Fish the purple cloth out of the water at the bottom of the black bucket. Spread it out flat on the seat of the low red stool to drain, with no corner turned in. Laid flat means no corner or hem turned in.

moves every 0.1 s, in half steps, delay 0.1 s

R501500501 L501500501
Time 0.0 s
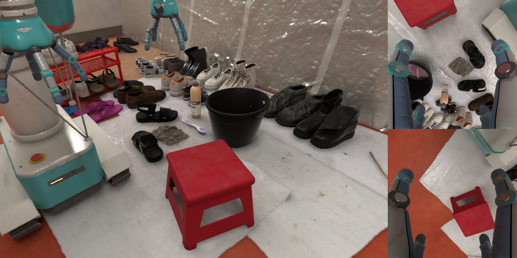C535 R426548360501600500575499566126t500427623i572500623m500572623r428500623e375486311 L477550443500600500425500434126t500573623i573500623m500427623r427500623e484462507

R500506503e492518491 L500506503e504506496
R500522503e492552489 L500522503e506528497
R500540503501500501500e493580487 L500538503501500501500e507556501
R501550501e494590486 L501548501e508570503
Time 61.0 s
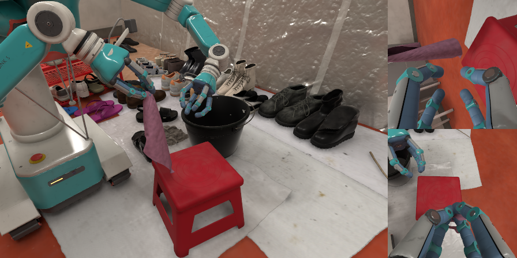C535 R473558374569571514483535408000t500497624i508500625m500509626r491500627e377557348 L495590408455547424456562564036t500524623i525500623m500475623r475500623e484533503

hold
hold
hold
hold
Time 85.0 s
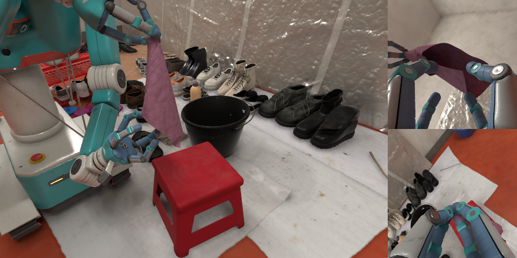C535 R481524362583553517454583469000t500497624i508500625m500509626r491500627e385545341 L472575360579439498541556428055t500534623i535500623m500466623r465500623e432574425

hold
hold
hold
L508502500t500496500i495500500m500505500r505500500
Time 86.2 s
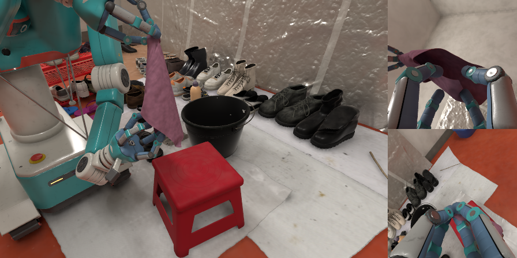C535 R481524362583553517454583469000t500497624i508500625m500509626r491500627e385545341 L477572359579439498541556428037t500526623i525500623m500475623r475500623e435574426

Lt500496500i495500500m500505500r505500500
Lt500496500i495500500m500505500r505500500
L500502500t500496500i495500500m500505500r505500500
Lt500496500i495500500m500505500r505500500
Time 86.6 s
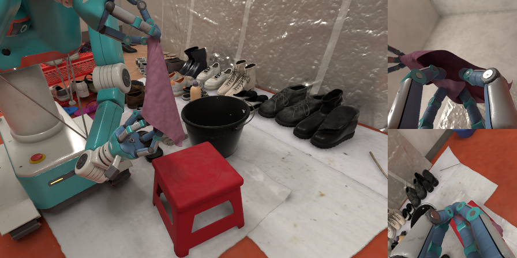C535 R481524362583553517454583469000t500497624i508500625m500509626r491500627e385545341 L477571359579439498541556428027t500521623i520500623m500480623r481500623e435574427

L500502503t500496500i495500500m500505500r505500500
L500504503t500496500i495500500m500505500r505500500
L501504501t500496500i495500500m500505500r505500500
L501502501t500496501i495500500m500505500r506500500
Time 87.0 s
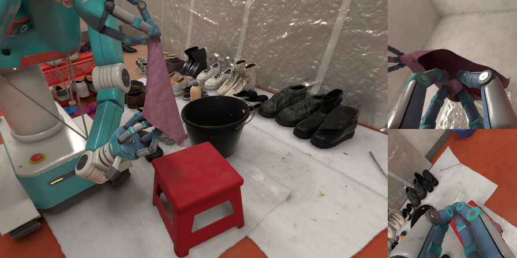C535 R481524362583553517454583469000t500497624i508500625m500509626r491500627e385545341 L477572359579439498541556428017t500516623i515500623m500486623r486500623e435574427

L501504501t500496501i495500500m500506500r506500500
Lt500495500i494500500m500506500r506500500
L500504500t500494499i494500499m500506499r506500499
Lt500494500i494500500m500508500r509500501
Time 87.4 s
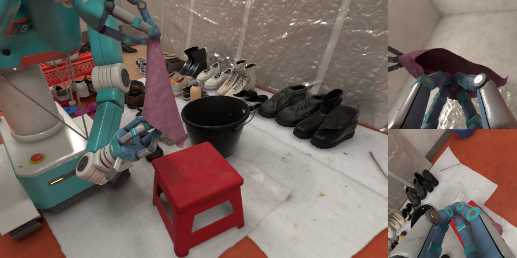C535 R481524362583553517454583469000t500497624i508500625m500509626r491500627e385545341 L478572359579439498541556428007t500511624i509500624m500490624r491500624e435574426

Lt500494499i493500501m500510500r510500500
Lt500494499i492500501m500512499r511500498
Lt500493499i491500499m500510498r508500497
Lt500493499m500508496
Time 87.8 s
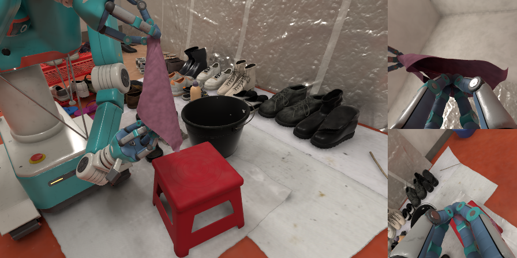C535 R481524362583553517454583469000t500497624i508500625m500509626r491500627e385545341 L478573359579439498541556428003t500507624i507500627m500490629r491500629e435573426

Lt500495498m500511496r511500496
Lt500491495i484500493m500519492r520500492
Lt500487492i477500488m500527487r527500487
Lt500484490i473500485m500530484r531500484
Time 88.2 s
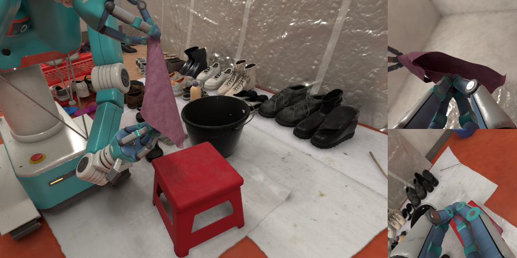C535 R481524362583553517454583469000t500497624i508500625m500509626r491500627e385545341 L478573359579439498541556428001t500506625i506500628m500491629r491500629e435574426

hold
hold
hold
hold
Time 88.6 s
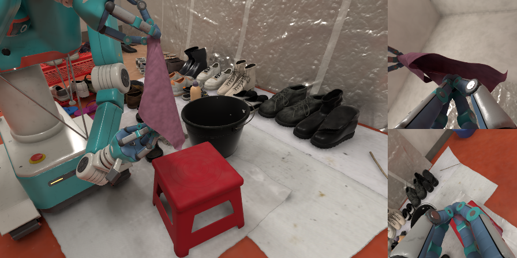C535 R481524362583553517454583469000t500497624i508500625m500509626r491500627e385545341 L478573359579439498541556428000t500505625i505500627m500492628r492500628e435574426

hold
hold
hold
hold
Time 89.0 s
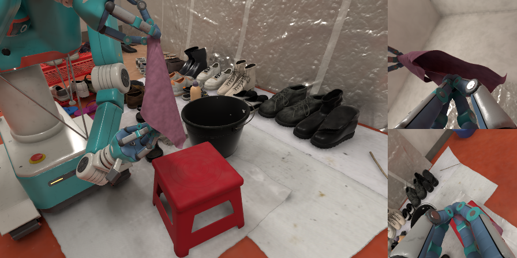C535 R481524362583553517454583469000t500497624i508500625m500509626r491500627e385545341 L478573359579439498541556428000t500505625i505500627m500492628r492500628e435574426

hold
hold
hold
hold
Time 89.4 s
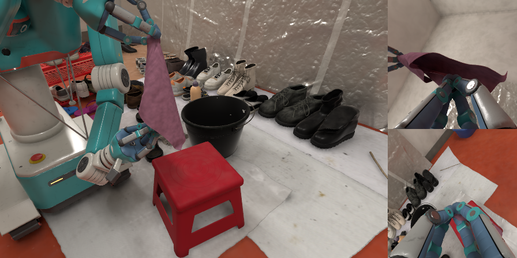C535 R481524362583553517454583469000t500497624i508500625m500509626r491500627e385545341 L478573359579439498541556428000t500505625i505500627m500492628r492500628e435574426

hold
hold
hold
hold
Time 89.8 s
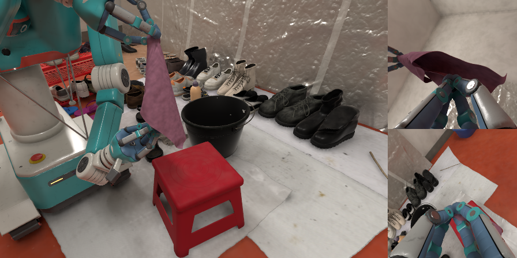C535 R481524362583553517454583469000t500497624i508500625m500509626r491500627e385545341 L478573359579439498541556428000t500505625i505500627m500492628r492500628e435574426

hold
hold
hold
hold
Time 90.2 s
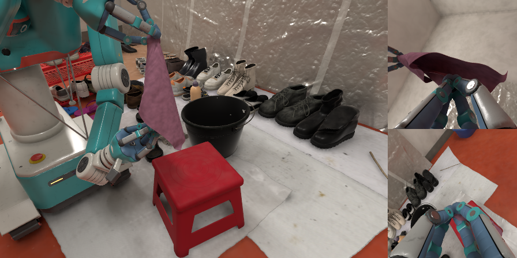C535 R481524362583553517454583469000t500497624i508500625m500509626r491500627e385545341 L478573359579439498541556428000t500505625i505500627m500492628r492500628e435574426

hold
hold
hold
hold
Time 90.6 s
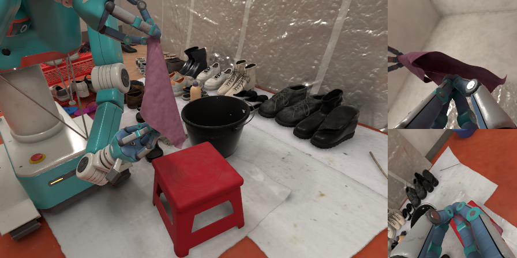C535 R481524362583553517454583469000t500497624i508500625m500509626r491500627e385545341 L478573359579439498541556428000t500505625i505500627m500492628r492500628e435574426

hold
hold
hold
hold
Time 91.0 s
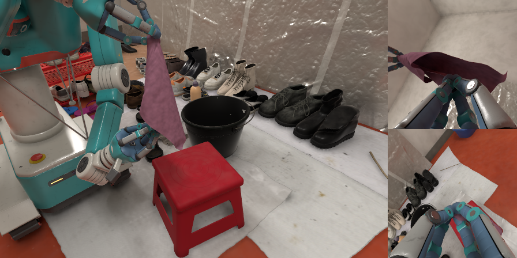C535 R481524362583553517454583469000t500497624i508500625m500509626r491500627e385545341 L478573359579439498541556428000t500505625i505500627m500492628r492500628e435574426

hold
hold
hold
hold
